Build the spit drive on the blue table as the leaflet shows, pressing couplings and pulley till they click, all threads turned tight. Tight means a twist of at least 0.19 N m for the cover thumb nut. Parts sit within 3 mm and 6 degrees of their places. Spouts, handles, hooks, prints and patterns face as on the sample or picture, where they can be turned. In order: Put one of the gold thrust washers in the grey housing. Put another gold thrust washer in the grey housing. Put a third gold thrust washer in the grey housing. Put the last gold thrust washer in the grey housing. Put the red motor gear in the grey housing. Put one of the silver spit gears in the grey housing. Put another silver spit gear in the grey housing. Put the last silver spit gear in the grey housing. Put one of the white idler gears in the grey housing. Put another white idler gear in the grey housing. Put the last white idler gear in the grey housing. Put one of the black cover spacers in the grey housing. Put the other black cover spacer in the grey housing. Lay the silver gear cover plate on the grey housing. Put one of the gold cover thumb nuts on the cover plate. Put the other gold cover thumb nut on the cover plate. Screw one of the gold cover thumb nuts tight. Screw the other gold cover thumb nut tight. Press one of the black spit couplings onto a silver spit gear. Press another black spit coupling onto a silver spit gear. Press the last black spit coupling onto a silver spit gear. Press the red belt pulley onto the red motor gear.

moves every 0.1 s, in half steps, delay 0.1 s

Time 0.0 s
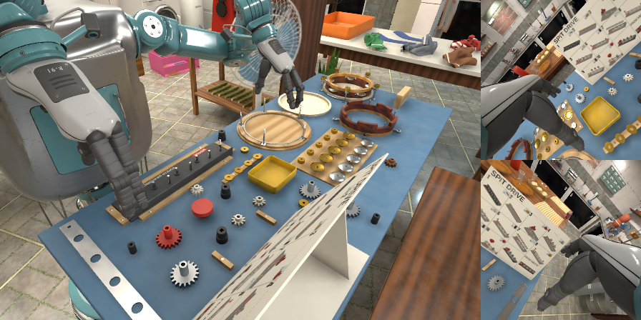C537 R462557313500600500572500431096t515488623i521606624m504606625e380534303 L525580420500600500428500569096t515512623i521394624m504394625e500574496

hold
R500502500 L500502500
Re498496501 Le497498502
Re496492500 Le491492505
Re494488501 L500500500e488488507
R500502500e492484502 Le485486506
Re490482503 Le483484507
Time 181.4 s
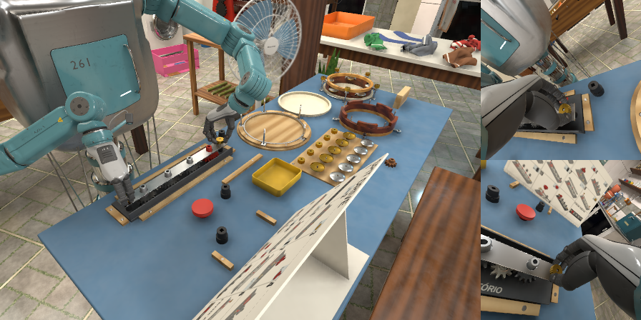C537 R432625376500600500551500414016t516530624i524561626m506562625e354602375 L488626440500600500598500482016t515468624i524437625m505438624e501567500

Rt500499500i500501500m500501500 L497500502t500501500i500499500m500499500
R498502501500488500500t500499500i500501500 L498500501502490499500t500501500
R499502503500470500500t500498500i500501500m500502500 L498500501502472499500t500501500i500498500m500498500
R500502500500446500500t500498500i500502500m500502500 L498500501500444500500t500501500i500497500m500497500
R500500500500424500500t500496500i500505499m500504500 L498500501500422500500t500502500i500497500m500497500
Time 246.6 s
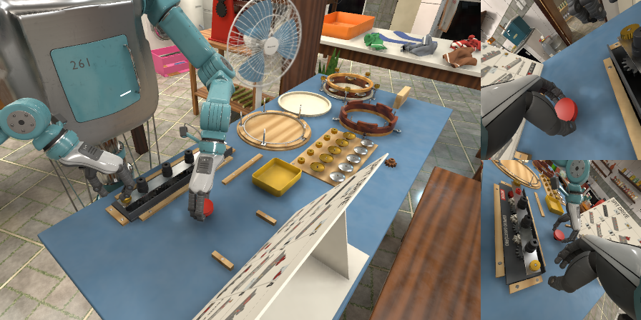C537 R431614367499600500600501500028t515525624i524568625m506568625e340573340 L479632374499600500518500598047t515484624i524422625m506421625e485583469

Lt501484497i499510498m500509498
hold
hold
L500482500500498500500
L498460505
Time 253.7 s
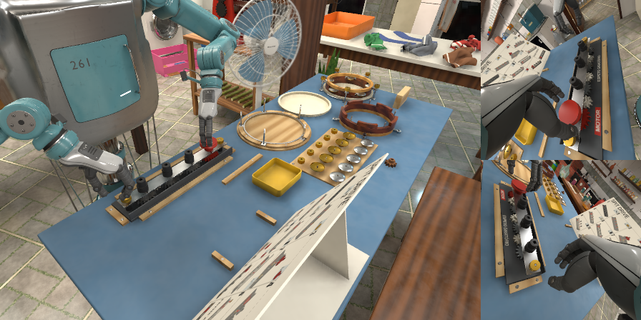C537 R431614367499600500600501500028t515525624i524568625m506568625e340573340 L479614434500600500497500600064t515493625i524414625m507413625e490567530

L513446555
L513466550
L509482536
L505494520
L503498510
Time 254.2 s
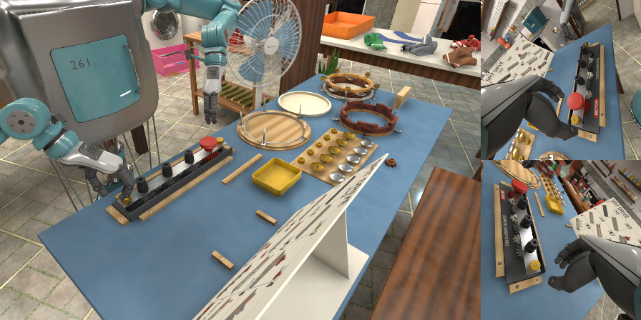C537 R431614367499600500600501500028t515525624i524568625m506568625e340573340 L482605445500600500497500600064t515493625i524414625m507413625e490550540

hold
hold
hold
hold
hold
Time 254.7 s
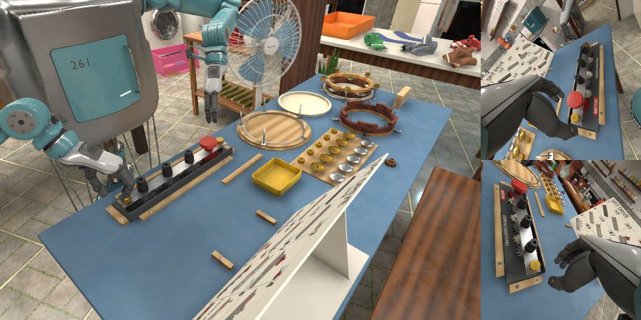C537 R431614367499600500600501499028t515525624i524568625m506568625e340573340 L482605445500600500497500600064t515493625i524414625m507413625e490549541

hold
hold
hold
hold
hold
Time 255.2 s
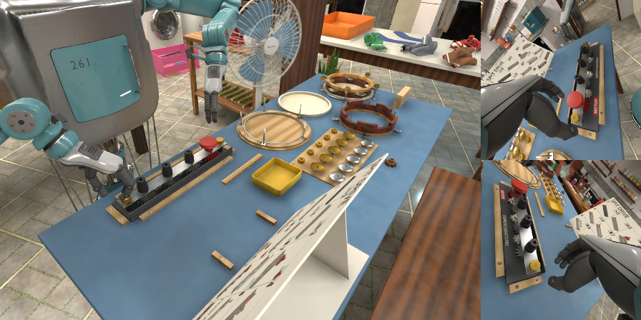C537 R431614367499600500600501500028t515525624i524568625m506568625e340573340 L482605445500600500497500600064t515493625i524414625m507413625e490549541

done
